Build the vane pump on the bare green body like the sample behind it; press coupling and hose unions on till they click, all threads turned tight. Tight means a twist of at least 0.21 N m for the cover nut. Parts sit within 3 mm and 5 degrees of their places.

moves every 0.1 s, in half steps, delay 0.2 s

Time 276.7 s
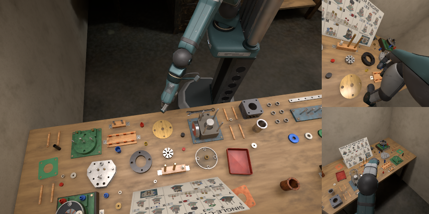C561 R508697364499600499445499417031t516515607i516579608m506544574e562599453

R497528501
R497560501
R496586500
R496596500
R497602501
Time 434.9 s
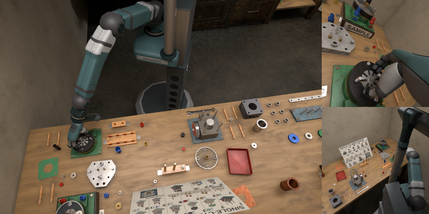C561 R397734336500600498445499416057t514510624i521582625m504582625e449632424

R499488502t500499500
R499470502499500502500
R499456502t500501500
R501458503t501501500
R500470500t501502500
hold
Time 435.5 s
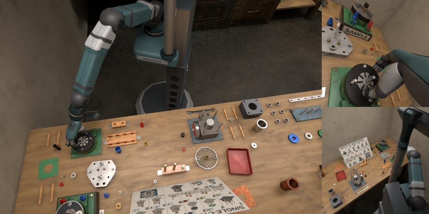C561 R397727336499600498445498416057t514510624i521582625m504582625e450627426

hold
R500500500500500500500
hold
Rt500499501i500503501m500498499
Rt500493501i498509501m500484493
Rt500485500i496517500m501471477
Rt500481499i495519498m501466462
Rt500484498i496514498m501478462
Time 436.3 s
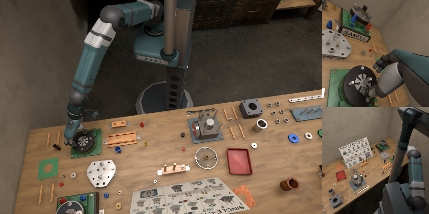C561 R397725336499600498445498416058t515507625i520588626m504572621e450626426

Rm501491477
Rt500496499m501497490
Rm501499494
Rt500502501i499497501m500500495
R514502504500494504500t500512501i499487501
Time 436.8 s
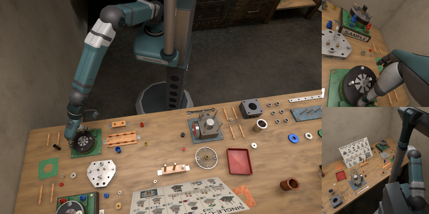C561 R397725336499600498445498416070t515488623i515604624m506543579e450626426

R533508510500486509500i500487501
R550512516502478514500t500512501i500489500
R563514517503472519500t500507499i500491499
R566516518502470521500t500505499i500490500
R566518518502470521500t500508499i500489500
